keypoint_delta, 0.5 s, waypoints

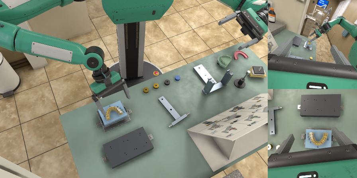R -71 768 411, 33 84 -42, -79 0 -61, 110. L 359 568 593, -87 7 -48, -48 -20 85, 110. Base. Camera 899, 0 85 53, 100 0 0

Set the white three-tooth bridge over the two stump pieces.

done
